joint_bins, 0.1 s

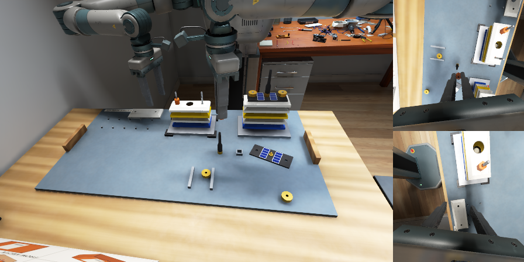R joints 80 66 -85 139 84 -90 -2, 406 -308 955, 0 1 -100, 96 -27 0, 73. L joints 92 10 -88 90 92 -92 7, 594 -45 1024, 1 0 -100, -96 -29 -1, 15. Torso joints 737. Base. Camera 1049 -15 1344, -75 -17 -64, -15 98 -9

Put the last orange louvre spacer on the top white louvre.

126 133 126 127 124 132 111 145 132 124 128 135 132 129 130 18 127 128 128 128
